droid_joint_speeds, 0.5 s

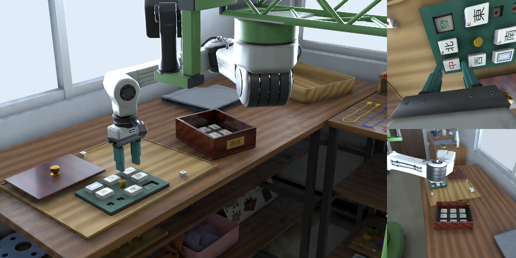R joints 43 87 -99 111 -96 82 -110, 721 85 55, 0 0 -100, 3 100 0, 48. Torso joints 312. Base. Camera -253 926 675, 60 -70 -38, -76 -65 -1

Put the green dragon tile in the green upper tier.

[0.09, 0.05, 0.06, -0.64, 0.15, 0.01, -0.70, 0.49, 0.000, 0.000, 0.000, 0.000]
